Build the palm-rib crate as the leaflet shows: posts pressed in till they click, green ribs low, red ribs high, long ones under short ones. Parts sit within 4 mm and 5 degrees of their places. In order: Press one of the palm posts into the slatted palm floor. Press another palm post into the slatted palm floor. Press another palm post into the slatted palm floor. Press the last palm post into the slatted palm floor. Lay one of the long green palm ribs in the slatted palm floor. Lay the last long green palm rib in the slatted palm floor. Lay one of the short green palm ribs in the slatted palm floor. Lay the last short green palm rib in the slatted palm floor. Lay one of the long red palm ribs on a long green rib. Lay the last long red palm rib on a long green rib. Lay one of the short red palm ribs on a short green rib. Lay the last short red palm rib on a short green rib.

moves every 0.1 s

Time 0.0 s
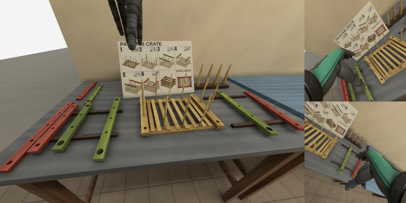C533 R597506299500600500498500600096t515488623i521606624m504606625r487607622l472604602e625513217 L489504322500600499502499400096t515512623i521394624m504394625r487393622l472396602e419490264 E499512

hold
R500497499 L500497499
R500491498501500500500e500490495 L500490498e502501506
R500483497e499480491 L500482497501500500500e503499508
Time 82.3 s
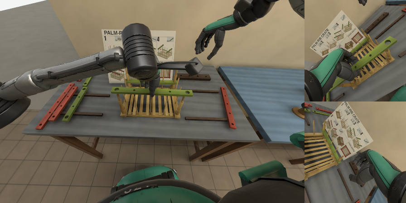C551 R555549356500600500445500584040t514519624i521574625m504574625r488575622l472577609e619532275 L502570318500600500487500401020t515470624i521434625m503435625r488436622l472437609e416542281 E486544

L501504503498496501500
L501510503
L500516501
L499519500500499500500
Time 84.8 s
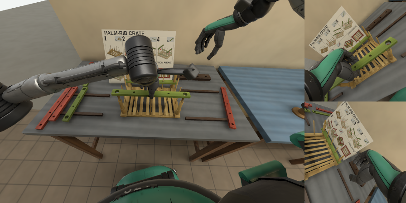C551 R555549355500600500445500584040t514519624i521574625m504574625r488575622l472577609e619532275 L501574319500600500490500400020t515470624i521434625m503435625r488436622l472437609e416544281 E486544

L500517499
L500510500
L500504500
L500500500
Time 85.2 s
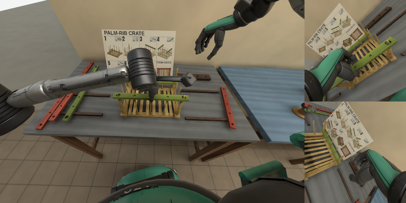C551 R555549355500600500445500584040t514519624i521574625m504574625r488575622l472577609e619532275 L501579319500600500490500400020t515470624i521434625m503435625r488436622l472437609e416547280 E486544

hold
L500500500
L499509500
L499518499
L500523499t501476492m501507498r500505498
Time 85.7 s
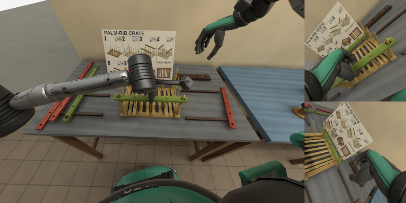C551 R555549355500600500445500584040t514519624i521574625m504574625r488575622l472577609e619532275 L501583319500600500490500400020t515470624i521434625m503435625r488436622l472437609e415548280 E486544

L500524500e498508497
L500525500e497508497
L499524500e498509496
L500521499t501475491i500514496r500503499e499509496
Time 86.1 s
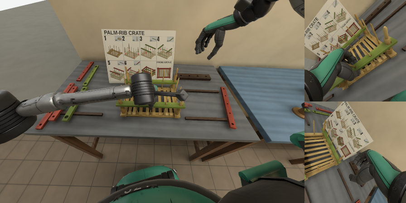C551 R555549355500600500445500584040t514519624i521574625m504574625r488575622l472577609e619532275 L501592319500600500490500400020t515471624i521435625m504436625r487437621l472437609e415552278 E486544

L500517499e499507497
L500512499
L500506500
hold
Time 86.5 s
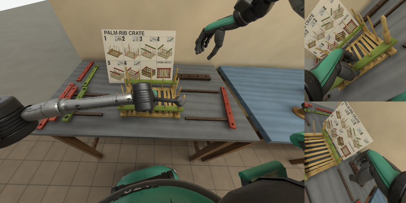C551 R555549355500600500445500584040t514519624i521574625m504574625r488575622l472577609e619532275 L501599319500600500490500400020t515471624i521435625m504436625r487437621l472437609e415555277 E486544

hold
hold
Lt501487497i500507498m500503499r500502499
Lt499500500i500501500m500501500r500500501
L500498500t500501500i500499500m500499500r500499500l500499500
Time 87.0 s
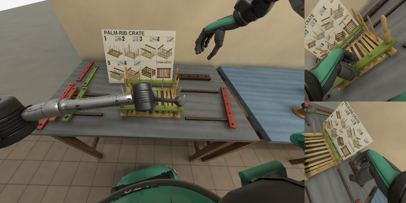C551 R555549355500600500445500584040t514519624i521574625m504574625r488575622l472577609e619532275 L501599319500600500490500400022t515472624i521434625m504435625r487437622l472437609e415555277 E486544

L500496499t500501500i500498500m500498500r500498500l500498500
L500487499501503500500t500501500i500498500m500497500r500497499l500497500
L500475499501506500500t500502500i500497500m500497500r500497500l500496500
L499462500500509500500t500508500i500492500m500492500r500491500l500489500
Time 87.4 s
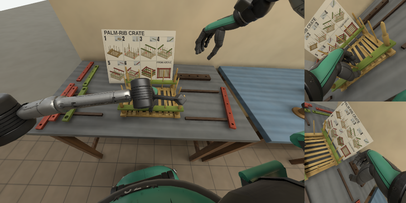C551 R555549355500600500445500584040t514519624i521574625m504574625r488575622l472577609e619532275 L501593319500600501486501401027t515474624i521431625m504432626r487434621l472434609e414552278 E486544

L499453500499511500500i500494500l500489500e493477503
L497447500500513500500t500505500i500497500e491474502
L493448500500515500500m500499500e488476498
L483457502500517500500
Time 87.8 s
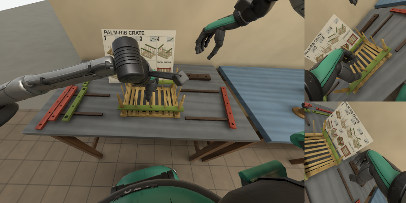C551 R555549355500600500445500584040t514519624i521574625m504574625r488575622l472577609e619532275 L500575319500600501471501404040t515480624i521426625m504425626r487426621l472423609e410542278 E486544

L472469504500519500500
L461484506499519500500
L454496508499519500500
L449505509500519500500
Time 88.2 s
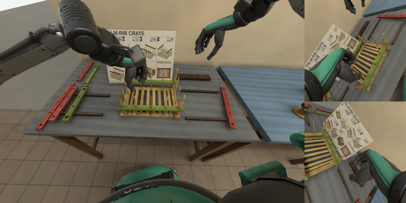C551 R555549355500600500445500584040t514519624i521574625m504574625r488575622l472577609e619532275 L485564321500600500443500418040t515481624i521426625m504426625r487426621l472423609e397541269 E486544

L447509509500519500500
L446510509500519501500
L446511509500519501500
L446511509500519501500
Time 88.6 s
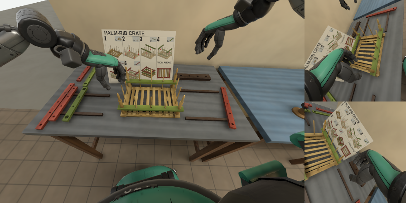C551 R555549355500600500445500584040t514519624i521574625m504574625r488575622l472577609e619532275 L462568325500600500423500436040t515481624i521426625m504426625r487426621l472423609e386545255 E486544

L446511509500519501500
L446510509500519501500e492500487
L447511508500519500500e496499493
L446510509500519500500
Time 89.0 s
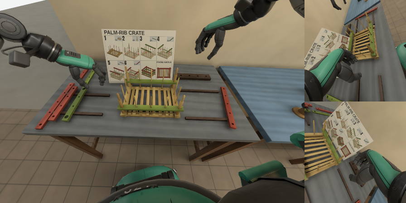C551 R555549355500600500445500584040t514519624i521574625m504574625r488575622l472577609e619532275 L442572328500600500410500456040t515481624i521426625m504426625r487426621l472423609e382545249 E486544

L447510509500519501500
L447511508500519501500
L447511509500519501500
L449514509500519501500
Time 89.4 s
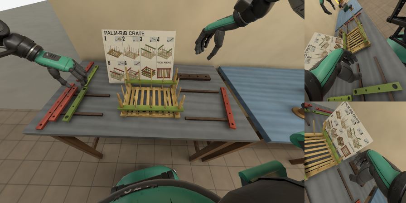C551 R555549356500600500445500584040t514519624i521574625m504574625r488575622l472577609e619532275 L417578332501600500401501486040t515481624i521426625m504426625r487426621l472423609e385546252 E486544

L453519508501518501500
L463529506500514502500
L475535504500509502500
L487531502500505502500
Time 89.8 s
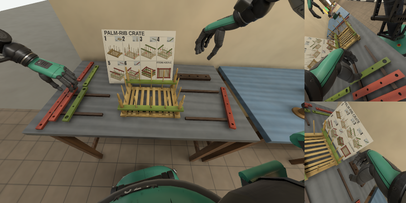C551 R555549355500600500445500584040t514519624i521574625m504574625r488575622l472577609e619532275 L401589335501600500400501506040t515481624i521426625m504426625r487426621l472423609e390547260 E486544

L495523501
L499514501
L500507500
L500502500
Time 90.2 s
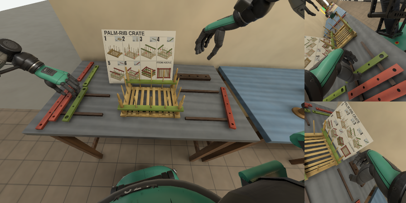C551 R555549355500600500445500584040t514519624i521574625m504574625r488575622l472577609e619532275 L399596335500600500400500508040t515481624i521426625m504426625r487426621l472423609e391549261 E486544

hold
hold
hold
L502509499e498500498
L503518497
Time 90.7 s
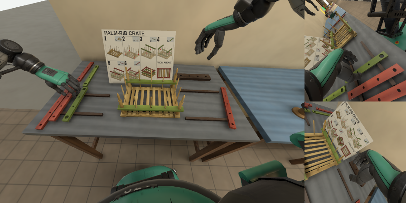C551 R555549355500600500445500584040t514519624i521574625m504574625r488575622l472577609e619532275 L400597335500600500400500508040t515481624i521426625m504426625r487426621l472423609e391549261 E486544

L503525497
L502527498499500500500
L502525499
L501519500
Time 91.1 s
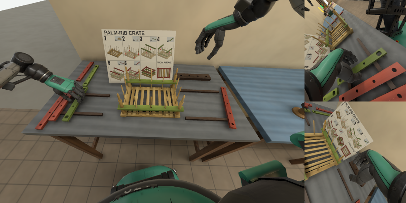C551 R555549355500600500445500584040t514519624i521574625m504574625r488575622l472577609e619532275 L401608334500600499400500508040t515481624i521426625m504426625r487426621l472423609e392553260 E486544

L500510500
hold
hold
hold
Lt500493500i500505500m500506500r500505500l500506500
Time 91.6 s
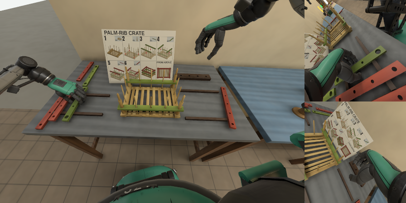C551 R555549355500600500445500584040t514519624i521574625m504574625r488575622l472577609e619532275 L400611334500600499400500508040t515481625i521426625m504426625r487426621l472423609e393554261 E486544

Lt500488500i500511500m500512500r500511500l500511500
Lt500488500i500512500m500512500r500511500l500512500
Lt501493498i500503499m500502499r500506500l501506500
Lt502483495i499507498m500502498r500503500l501503500
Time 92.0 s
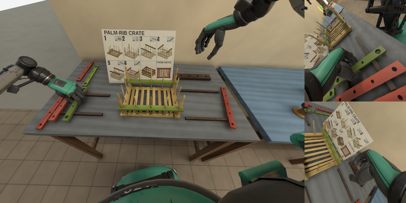C551 R555549355500600500445500584040t514519624i521574625m504574625r488575622l472577609e619532275 L400610334500600499400500508023t515472624i521434625m504435625r487436622l472435609e393553261 E486544

Lt503473490i499512496m500505497
Lt502474490i499515495m500507497r501504499l500501500
Li500517495m501509497r501505498l500502500
Lt501475491
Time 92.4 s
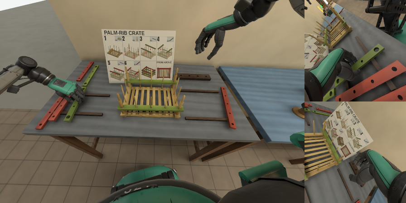C551 R555549355500600500445500584040t514519624i521574625m504574625r488575622l472577609e619532275 L400611334500600499400500508020t516469624i521433625m504435625r487437621l473437609e393553261 E486544

hold
Lm500508497
L502494498500499500500
L505485496500498499500
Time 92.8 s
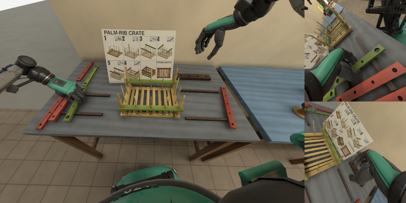C551 R555549355500600500445500584040t514519624i521574625m504574625r488575622l472577609e619532275 L401609334500600499400500507020t516470624i522434625m504435625r487437621l473438609e392553260 E486544

L510475490501494499500
L517468483500490500500
L523464477500486500500
L527461475500485499500e477488462
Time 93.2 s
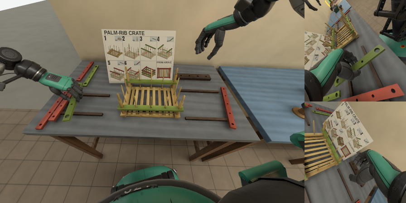C551 R555549355500600500445500584040t514519624i521574625m504574625r488575622l472577609e619532275 L409595326500600500400500491020t516470624i522434625m504435625r487437621l473438609e384552248 E486544

L528461475500485498500
L528460475500485498500
L527461475500484498500t500474490m500507498r500503499
L527461474500484499500
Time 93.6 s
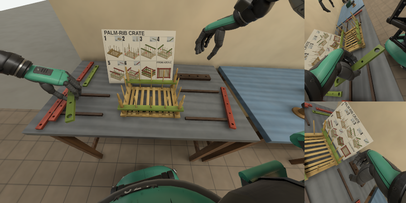C551 R555549355500600500445500584040t514519624i521574625m504574625r488575622l472577609e619532275 L421579316501600500405501469020t516470624i522434625m504435625r487437621l473438609e377546234 E486544

L527461475500485499500
L528460475500485498500
L527462476500485498500
L525464477500486499500
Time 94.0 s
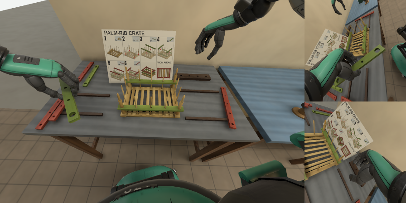C551 R555549355500600500445500584040t514519624i521574625m504574625r488575622l472577609e619532275 L432563306502600501414502449020t516470624i522434625m504435625r487437621l473438609e374539225 E486544

L521469480500488499500
L517476485500491499500
L510485491500494499500
L504494496
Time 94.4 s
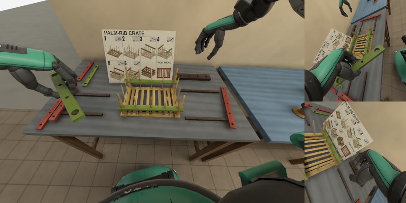C551 R555549355500600500445500584040t514519624i521574625m504574625r488575622l472577609e619532275 L438554300502600502421503439020t516470624i522434625m504435625r487437621l473438609e373536222 E486544

hold
hold
Lt499474490r501504499 B500502498
B501506490
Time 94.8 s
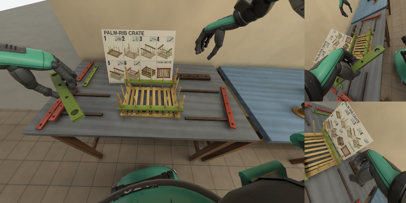C551 R555549355500600500445500584040t514519624i521574625m504574625r488575622l472577609e619532276 L438554300503600502421503439020t515470624i522434625m504435625r487436622l473438609e373536221 E486544

B503511478
B505516466
B506521455
B508525446
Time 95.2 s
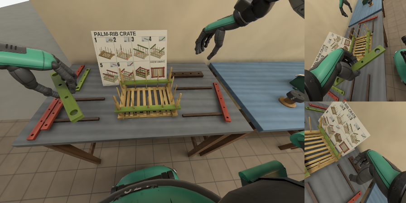C551 R555549355500600500445500584040t514519624i521574625m504574625r488575622l472577609e619532278 L438554300503600502421503439020t515470624i522434625m504435625r488436622l473438609e374536219 E486544

B509529437
B511533431
B511535425
B512536422
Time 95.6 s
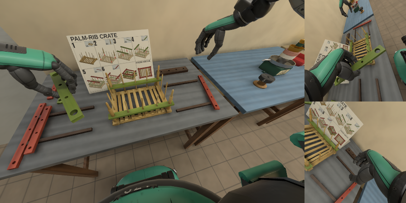C551 R555549355500600500445500584040t514519624i521574625m504574625r488575622l472577609e619532279 L438554300503600502421503439020t515470624i522434625m504435625r488436622l473438609e375536218 E486544

B512537420
B513538420
B512536422
B512534426
